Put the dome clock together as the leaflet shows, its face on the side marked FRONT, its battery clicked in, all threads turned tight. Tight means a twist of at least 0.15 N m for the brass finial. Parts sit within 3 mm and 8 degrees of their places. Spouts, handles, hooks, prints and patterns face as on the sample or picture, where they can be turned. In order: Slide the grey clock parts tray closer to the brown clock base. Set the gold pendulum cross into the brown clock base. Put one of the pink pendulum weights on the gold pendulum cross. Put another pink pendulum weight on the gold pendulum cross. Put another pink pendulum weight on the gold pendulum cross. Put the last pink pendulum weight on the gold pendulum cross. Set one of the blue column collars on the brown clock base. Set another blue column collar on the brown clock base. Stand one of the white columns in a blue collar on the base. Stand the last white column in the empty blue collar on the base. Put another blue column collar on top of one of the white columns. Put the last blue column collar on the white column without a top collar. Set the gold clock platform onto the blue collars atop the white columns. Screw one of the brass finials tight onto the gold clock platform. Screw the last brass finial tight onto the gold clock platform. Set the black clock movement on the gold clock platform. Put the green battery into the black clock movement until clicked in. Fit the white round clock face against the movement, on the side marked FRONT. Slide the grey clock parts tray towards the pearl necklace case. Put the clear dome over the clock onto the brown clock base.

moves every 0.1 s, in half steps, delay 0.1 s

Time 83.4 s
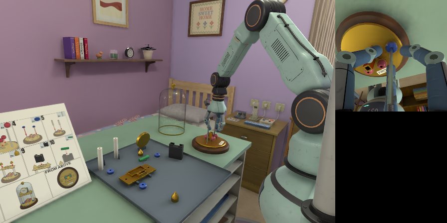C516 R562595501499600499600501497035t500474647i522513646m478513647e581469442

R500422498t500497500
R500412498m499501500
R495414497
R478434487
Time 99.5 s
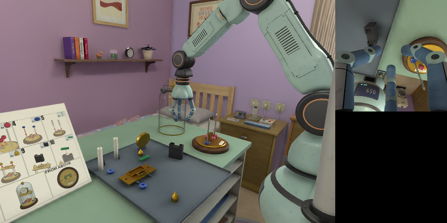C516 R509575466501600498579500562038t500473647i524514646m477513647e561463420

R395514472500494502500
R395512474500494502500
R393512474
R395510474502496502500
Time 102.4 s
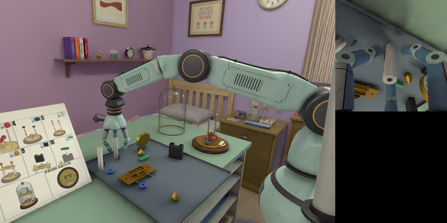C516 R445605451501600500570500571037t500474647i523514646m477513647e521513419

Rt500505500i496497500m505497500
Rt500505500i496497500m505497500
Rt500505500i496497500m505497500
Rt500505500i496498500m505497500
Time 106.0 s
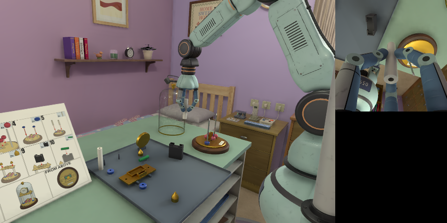C516 R524561469500600500572500570012t500486646i513507646m489507647e576453413

R595472526
R589480524
R579488522
R558500516m512489492
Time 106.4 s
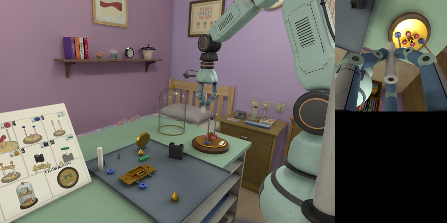C516 R544556475500600499572501569012t500486646i513507646m489507647e585450410

R535510509
R515508505
R504504501500500498500
hold
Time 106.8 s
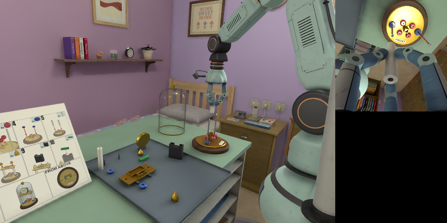C516 R551557476500600499572501569012t500486646i513507646m488506647e586450410

hold
R493512505500500498500
R488526508498500498500
R488532508
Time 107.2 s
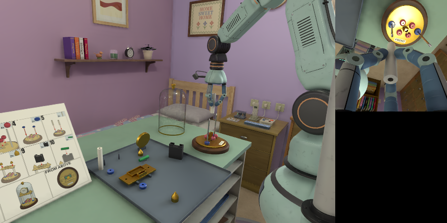C516 R551558477501600499572500569012t500486646i513507646m488506647e586450411

R491532506498500500500
R495530503
R498524502
hold
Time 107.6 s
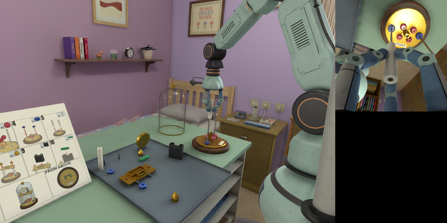C516 R549565478502600498572500569012t500486646i513507646m488506647e583453416

hold
R500500500
hold
R500502500i489492494
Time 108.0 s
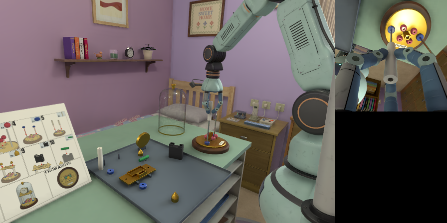C516 R549567478502600498572500569012t500486646i513507646m488506647e582453417

R500516500
R500532500
R500546500
R500554500
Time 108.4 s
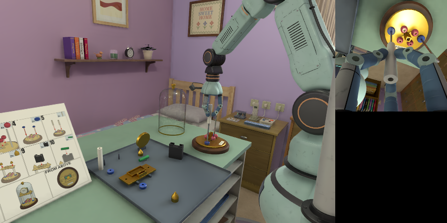C516 R549574478502600498572500569012t500486646i513507646m488506647e580455420

R500558502t500509496i494495497m508492495
R500558500
R500560500
R500558502
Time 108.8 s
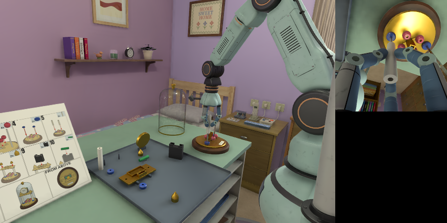C516 R549585478502600498572500569012t500485647i513507646m488506647e577458425

R500548502
R500536502t500508496i495496497m507494496
R500520500t500503499i499499499m503498499
Rt500499500i501501500m499501500
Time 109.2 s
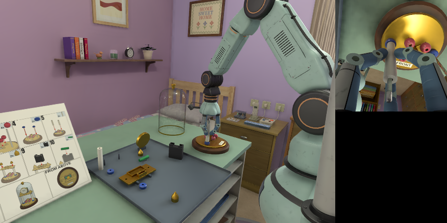C516 R549595478502600498572500569013t500485647i513507646m488506647e574463431

Rt500497500i503502500m498502500
Rt500495499i505502500m496502499
Rt500491499i508504500m491506499
Rt500493500i505503501m493505500
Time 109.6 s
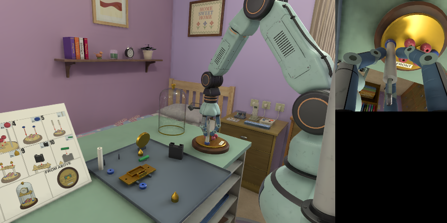C516 R549595478502600498572500569023t500480646i518510646m484508646e574463431

Rt500496500
Rm499501500
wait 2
R500484502
R500464502t500497500i503502499m497502500
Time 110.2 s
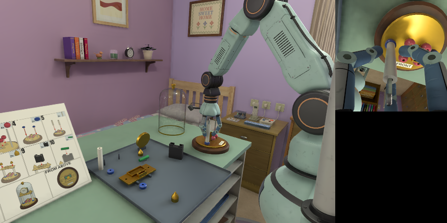C516 R549594478502600498572500569032t500476646i521512647m479512646e574463431

R500442500
R498426498i503502500
R495422497500498500500
R485430493500494500500
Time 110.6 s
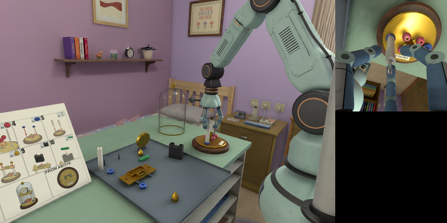C516 R549583478502600498572500569038t500473646i523513646m477513646e577458425

R463452482500488500500
R439472471500482500500
R420488463500478500500
R410496459498476500500
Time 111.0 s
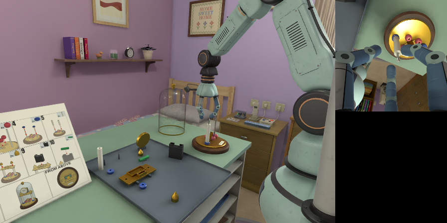C516 R541572474502600499566500575039t500473646i524514647m476514646e578455418

R405504458500476502500
R407508456500476502500
R407510456500474502500
R407510458500476502500
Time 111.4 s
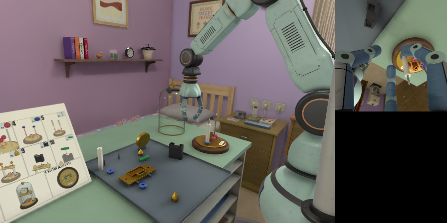C516 R520572465502600499551500586039t500473646i524514647m476514646e569457416

R405510458500476502500
R407510456500476502500
R409510457500474502500
R407510456500474502500
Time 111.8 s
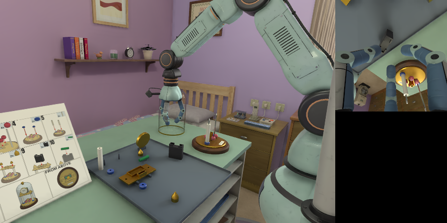C516 R499574456502600499534500594039t500473646i524514647m476514646e558462415

R405512456500476502500
R408512459500476502500
R408510459500476502500
R407510456499476504500
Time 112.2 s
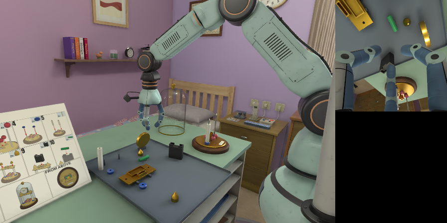C516 R476577445502600500513500599039t500473646i524514647m476514646e543473412

R407510456500476502500
R407512456500474502500
R407514458500474502500
R408516459500476502500
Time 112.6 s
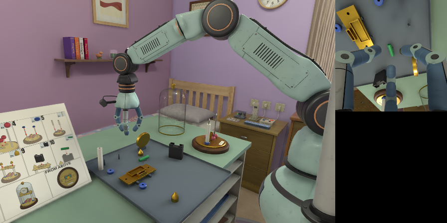C516 R458579437501600500496500600039t500473646i524514647m476514646e534482410

R416522462502478502500
R427526467502480502500
R450528477500484502500
R470526488500490502500
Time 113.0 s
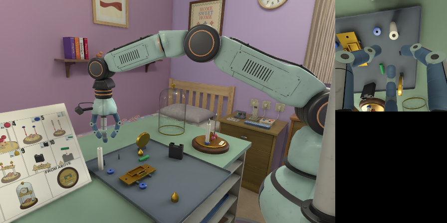C516 R438585428501600500477500597039t500473646i524514647m476514646e520503406

R489516496
R498504500500498502500
hold
hold
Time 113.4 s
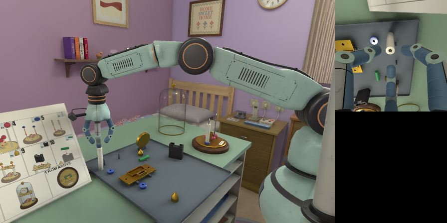C516 R436587427500600500474500597039t500473646i524514647m476514646e519506406

R498516500
R498532498500500498500
R498542498
R498542500
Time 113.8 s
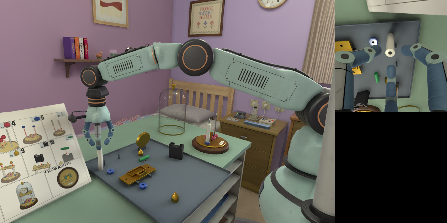C516 R436592426501600500474500597039t500473646i524514647m476514646e518509406

R500544500
R500542500
R500538500
R500532500
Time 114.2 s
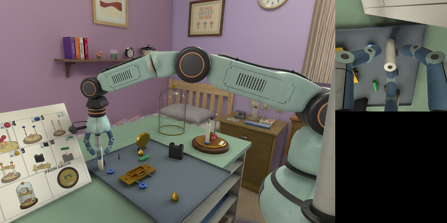C516 R436600426501600500474500597039t500473646i524514647m476514646e517513406

R500520500
hold
hold
Rt500504500i495497500m504498500
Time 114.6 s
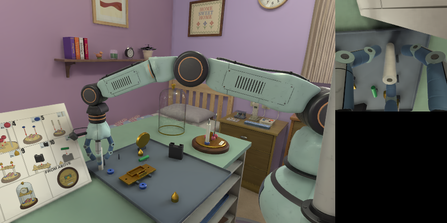C516 R436605426501600500474500597039t500473646i524514647m476514646e516515406

hold
Rt500504500m504498500
Rt500504500i495497500m504498500
Rt500504500i495497500m504498500
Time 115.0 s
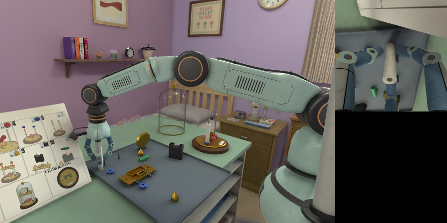C516 R436605426501600500474500597028t500477646i519511647m481511646e516515406

Rt500504500i495497500m504498500
Rt500504500i495497500m504497500
Rt500504500i495497500m504497500
Rt500504500i495497500m504497500
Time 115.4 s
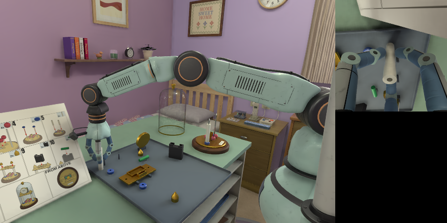C516 R436605426501600500474500597018t500482646i514508647m485509647e516515406

Rt500504500i495497499m504498500
Rt500501499i497498498m503499498
Rt500505497i492496495m508496495
Rt500509495i487493492m513493492
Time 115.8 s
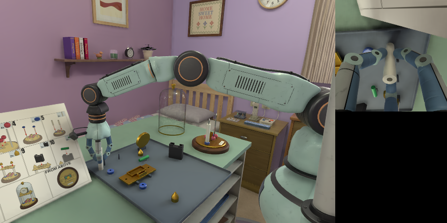C516 R436605426501600500474500597014t500484647i511506647m486508647e516515406

Rt500511495i486493492m513492493
Rt500510496
Rm513492493
Rt500509496
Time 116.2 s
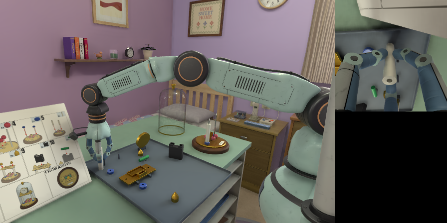C516 R436605426501600500474500597012t500485646i510505646m487507646e516515406

hold
hold
R500484500
R502464500
R510446502
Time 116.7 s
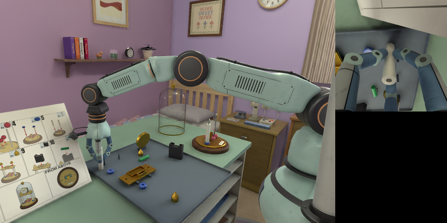C516 R436603426501600500474500597012t500485646i510505646m487507646e516514406

R521436508
R543436521
R566442534
R579452543
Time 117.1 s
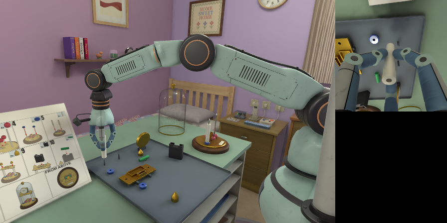C516 R441591428500600500474500597012t500485646i510505646m487507646e521501407

R586460548
R586468550
R587470553500502498500
R585474552
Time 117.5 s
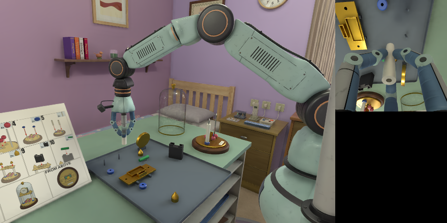C516 R459581439500600500474500597012t500485646i510505646m487507646e534482411

R585476552
R589476553
R587476553
R589476553
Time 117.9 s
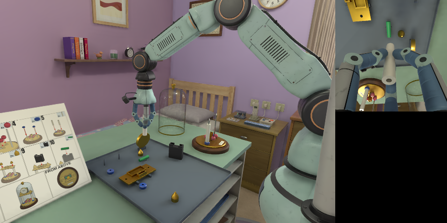C516 R478576450500600500475500597012t500485646i510505646m487507646e546471415

R587476553i487495493
R585476552
R585478552
R589478555500502498500
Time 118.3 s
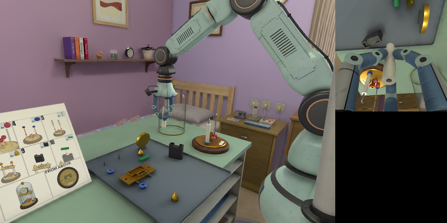C516 R500570463500600500475500597012t500485646i510506646m487507646e561462418

R587476553
R589476553
R589476553
R587476553
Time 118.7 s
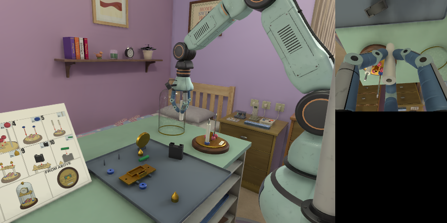C516 R517565473500600500476500597012t500485646i510506646m487507646e569458419

R585476554
R587478555
R589478555500502498500
R589480553
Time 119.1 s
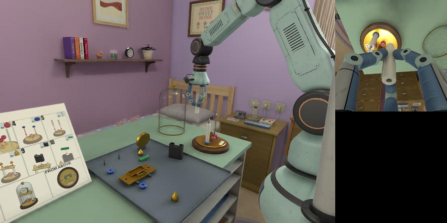C516 R539560487500600500476500597012t500485646i510506646m487507646e580456421

R585482552
R582486550
R575494544
R552504533500500498500
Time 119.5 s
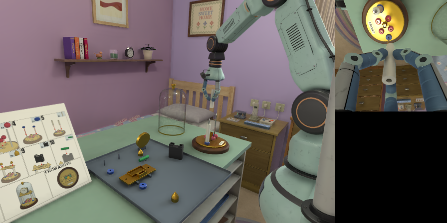C516 R556556497500600499476501597012t500485646i510506646m487507646e584455423

R534512521
R514510509
R504502503
hold
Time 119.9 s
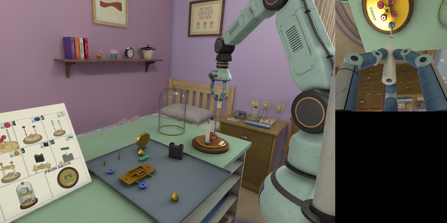C516 R564558502501600499476501597012t500485646i510506646m487507646e587457427

R500500500
R498504500
R495514497
R489524496498500500500
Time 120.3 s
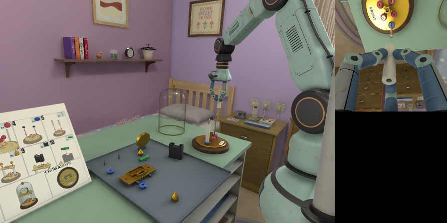C516 R564558502501600499476501597012t500485646i510506646m487507646e587457427

R489532496
R491534496
R495530497500500502500
R498524500
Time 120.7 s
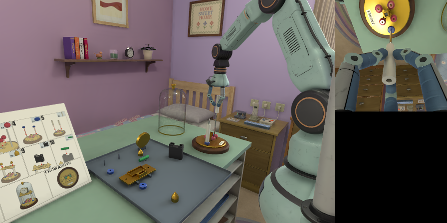C516 R562565501501600498476502597012t500485646i510506646m487507646e585458429

hold
R502504500
hold
hold
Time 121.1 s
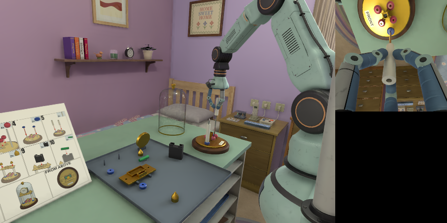C516 R562568501500600498477502597012t500485646i510506646m487507646e585459430

R500514500
R500532500
R498548502
R498556502
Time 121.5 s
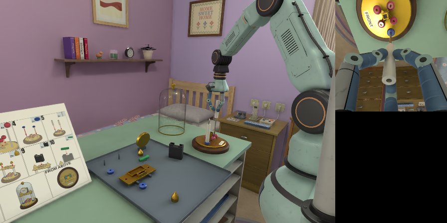C516 R562572501500600498476502597012t500485646i510506646m487507646e584460432

R500558500
R500560500
R500560502
R500558502
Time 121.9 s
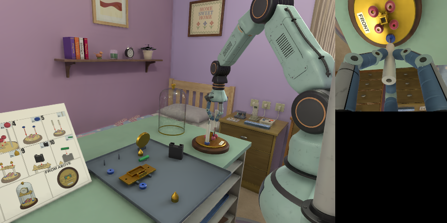C516 R562585501500600498476502597012t500485646i510506646m487507646e582465437

R500546502t499510495i488496494
R500538500t500508496i491497495m510494494
R500522500t500503499i497499499m504498499
Rt500499500i501500500m499500500
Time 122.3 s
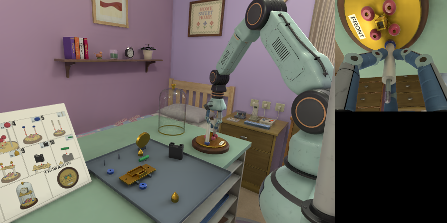C516 R562595500500600498476502597012t500485646i510506646m486507646e580470442

Rt500497500i503502500m497502500
Rt500495500i504503500m496503500
Rt500491500i511507500m493505500
Rt500494500i509505500m495503500
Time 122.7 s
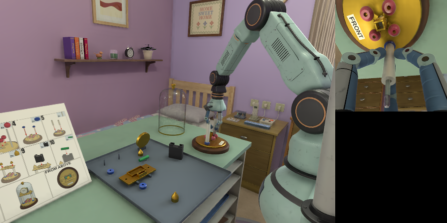C516 R562595501500600498476502597020t500481646i513508646m483509646e580470443

Ri506503500m497502500
hold
hold
R500482500
R500462500t500495500i505503500m496503500
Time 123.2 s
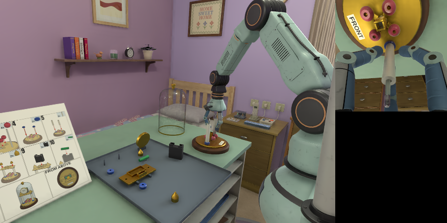C516 R562595501500600498476502597032t500476646i521512646m479512646e580470443

R500436500
R500418500
R495416495m498501500
R486426489
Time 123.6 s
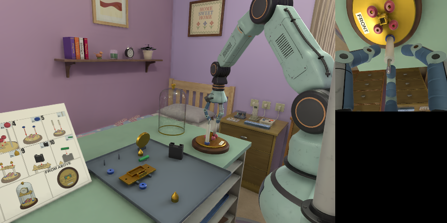C516 R562582501500600499477501597041t500471646i525514646m476514646e582464437

R463450474
R438474456
R421496445
R414508439
